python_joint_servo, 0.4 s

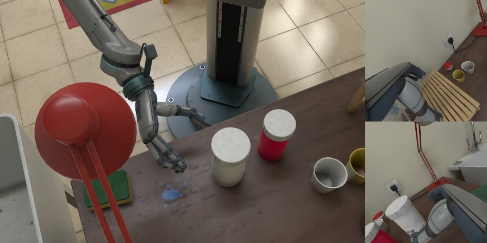R joints 124 33 50 106 -17 10 23, 588 82 114, 0 91 -42, 100 0 0, 93, tips 15 -7 122, 21 101 120, 4 102 123, -13 103 120, -28 100 99. L joints 134 90 104 104 -31 -159 100, 364 476 304, 0 0 -100, -89 -45 0, 93, tips 15 10 122, 21 -103 119, 4 -105 123, -13 -106 119, -28 -102 98. Torso joints 634. Camera 871 211 782, -42 -21 -88, -33 94 -6
right.servo_j([2.159, 0.569, 0.867, 1.842, -0.291, 0.173, 0.398])
right.gripper.move(0.093)
right.move_thumb(0.015, -0.007, 0.122)
right.move_index(0.021, 0.101, 0.120)
right.move_middle(0.004, 0.102, 0.123)
right.move_ring(-0.013, 0.103, 0.120)
right.move_little(-0.028, 0.100, 0.099)
left.servo_j([2.342, 1.568, 1.812, 1.820, -0.548, -2.771, 1.745])
left.gripper.move(0.093)
left.move_thumb(0.015, 0.010, 0.122)
left.move_index(0.021, -0.103, 0.119)
left.move_middle(0.004, -0.105, 0.123)
left.move_ring(-0.013, -0.106, 0.119)
left.move_little(-0.028, -0.102, 0.098)
torso.move(0.634)

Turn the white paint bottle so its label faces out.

right.servo_j([2.139, 0.471, 0.874, 1.803, -0.274, 0.231, 0.399])
right.move_index(0.021, 0.102, 0.120)
right.move_middle(0.004, 0.102, 0.122)
right.move_ring(-0.013, 0.103, 0.119)
right.move_little(-0.028, 0.099, 0.099)
left.servo_j([2.342, 1.568, 1.811, 1.819, -0.549, -2.769, 1.743])
